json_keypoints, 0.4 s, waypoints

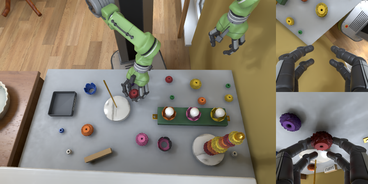R 508 -118 38, 28 -35 -89, 78 63 0, 41, tips 18 -29 147, 18 29 147, -18 18 144, -18 -18 144. L 460 269 199, -8 13 -99, -86 -51 0, 38, tips 18 27 147, 18 -27 147, -18 -27 147, -18 27 147. Base. Camera 836 -132 753, -43 5 -90, 23 97 -5
{"right": {"points": [473.9, -76.1, 145.0, 483.8, -137.6, 38.0, 531.6, -98.9, 37.8], "thumb": [18.4, -28.9, 147.1], "index": [18.4, 28.6, 146.6], "middle": [-18.4, 18.2, 144.1], "ring": [-18.4, -18.2, 144.1]}, "left": {"points": [469.0, 253.6, 317.3, 435.1, 253.8, 198.7, 484.5, 283.4, 198.6], "thumb": [18.4, 27.0, 146.6], "index": [18.4, -26.5, 146.6], "middle": [-18.4, -26.6, 146.6], "ring": [-18.4, 26.5, 146.6]}, "base": [0.0, 0.0, 0.000]}

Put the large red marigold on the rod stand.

{"right": {"points": [479.5, -80.6, 228.5, 493.1, -137.8, 121.4, 530.2, -109.9, 121.2], "thumb": [18.4, -14.9, 143.3], "index": [18.4, 10.2, 142.1], "middle": [-18.4, 10.3, 141.8], "ring": [-18.4, -10.3, 141.8]}, "left": {"points": [470.4, 217.1, 313.3, 443.3, 245.1, 196.2, 500.9, 241.2, 196.2], "index": [18.4, -26.9, 146.7], "middle": [-18.4, -26.9, 146.7], "ring": [-18.4, 26.8, 146.7]}, "base": [0.1, 0.0, 0.000]}
